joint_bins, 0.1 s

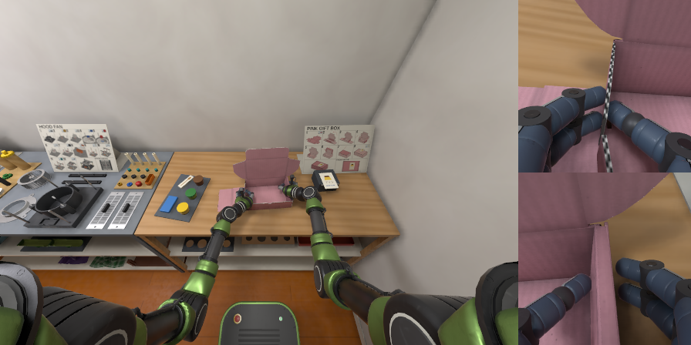R joints 3 16 71 57 -56 42, 734 -161 38, 80 5 -60, 8 -100 3, 20, tips 0 -19 145, 12 18 147, -12 18 147. L joints -11 3 84 58 -32 44, 676 81 51, 90 4 -44, 5 -100 1, 0, tips 0 9 145, 12 -6 147, -12 -7 146. Torso joints 654. Base. Head 0 48. Camera 110 1 839, 67 0 -74, 0 -100 0

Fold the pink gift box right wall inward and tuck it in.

128 128 127 128 128 128 37 128 128 128 128 128 128 128 128 128 128 128 128 128 128 128 0 128 128 128 128 128 128 128 128 128 128 128 128 128 128 128
